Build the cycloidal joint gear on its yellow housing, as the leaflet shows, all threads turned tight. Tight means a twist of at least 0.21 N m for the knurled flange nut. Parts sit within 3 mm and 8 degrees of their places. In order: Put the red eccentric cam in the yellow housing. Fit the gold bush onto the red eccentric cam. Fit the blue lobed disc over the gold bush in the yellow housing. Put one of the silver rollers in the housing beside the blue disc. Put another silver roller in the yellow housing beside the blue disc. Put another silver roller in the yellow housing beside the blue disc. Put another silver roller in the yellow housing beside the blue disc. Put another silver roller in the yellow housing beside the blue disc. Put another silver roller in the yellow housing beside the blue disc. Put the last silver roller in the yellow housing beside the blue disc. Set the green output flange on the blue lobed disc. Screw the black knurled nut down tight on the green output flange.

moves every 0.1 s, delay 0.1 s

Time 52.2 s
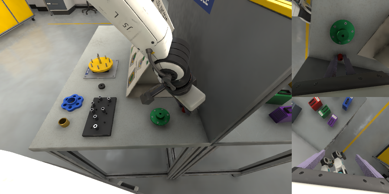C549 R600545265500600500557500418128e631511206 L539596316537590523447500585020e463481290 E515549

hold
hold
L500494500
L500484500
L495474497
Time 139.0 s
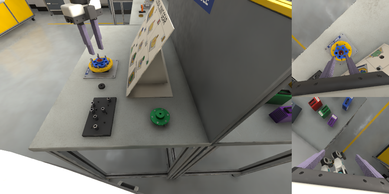C549 R600545265500600500557500418128e631511206 L447575379500600499551501586042e416516311 E515549

hold
hold
hold
hold
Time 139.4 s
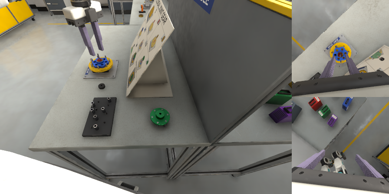C549 R600545265500600500557500418128e631511206 L447576380500600500551500586042e416516312 E515549

hold
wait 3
L500509500
L500518500
L500523500
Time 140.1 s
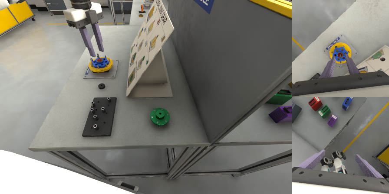C549 R600545266500600500557500418128e631511206 L447580380500600500551500586042e415518312 E515549

L500522500e497505500
L500517500
L500512500
L500507500
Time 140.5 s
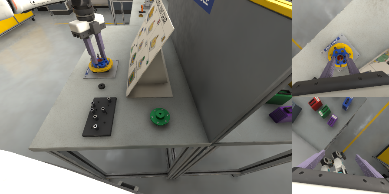C549 R600545266500600500557500418128e631511206 L447587380500600500551500586042e415520312 E515549

hold
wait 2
L501500500500500500460
L501500500500500500460
L500500500500500500460
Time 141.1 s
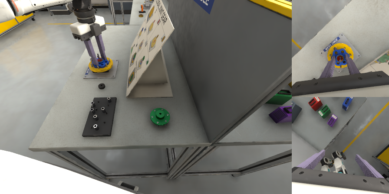C549 R600545265500600500557500418128e631511206 L447588380500600500551500586042e414520312 E515549

hold
L500500500500500500490
L500500500500500500490
L500500500500500500490
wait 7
L499500499500499500500
hold
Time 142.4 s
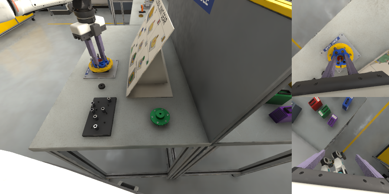C549 R600545265500600500557500418128e631511206 L447588379500600500551500586035e414520312 E515549

L499500499500499500500
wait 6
L500500500500500500510
L500500500500500500507
hold
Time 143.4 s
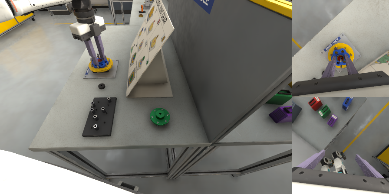C549 R600545265500600500557500418128e631511206 L447588379500600500550500587035e414520312 E515549

hold
hold
hold
L500495500
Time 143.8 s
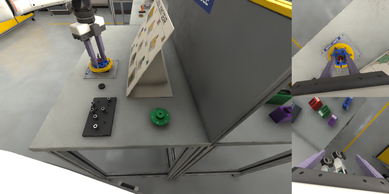C549 R600545265500600500557500418128e631511206 L447588379500600500550500587042e414520312 E515549

L500485500
L501473498
L503464494
L508469481500498500500
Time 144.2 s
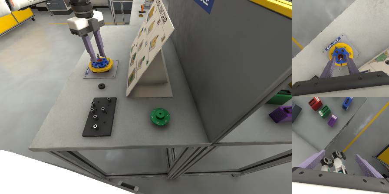C549 R600545265500600500557500418128e631511206 L447580378500600500550500587042e414516311 E515549

L514485462500496500500
L518496449500496500500
L520500445499496500500e474494482
L521500444499495499500e479494484
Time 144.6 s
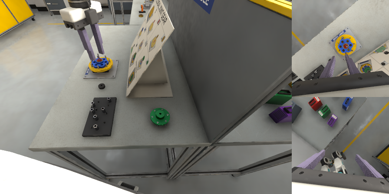C549 R600545266500600500557500418128e631511206 L454573361500600501546499589042e403512304 E515549

L521501444499495499500e483496487
L520502445499495500500e488497490
L520504446499496500500e492496492
L518512453498496499500
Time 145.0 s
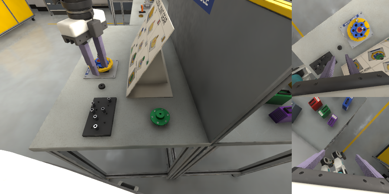C549 R600545266500600500557500418128e631511206 L462574338499600501539499592042e397510299 E515549

L513524466498497499500
L508530480
L503527491499499500500
L501518497
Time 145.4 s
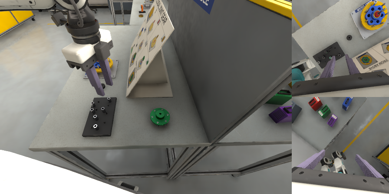C549 R600545265500600500557500418128e631511206 L467584325500600500536500593042e397513299 E515549

L500508499
L500502500
hold
hold
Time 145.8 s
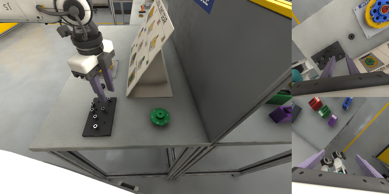C549 R600545265500600500557500418128e631511206 L467587324500600500535500594042e396514300 E515549

hold
hold
hold
L500500500500500500478
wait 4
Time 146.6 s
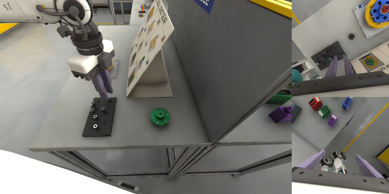C549 R600545265500600500557500418128e631511206 L467587324500600500535500594020e396514300 E515549

hold
L500504501
L500511501
L500514500
L500513500
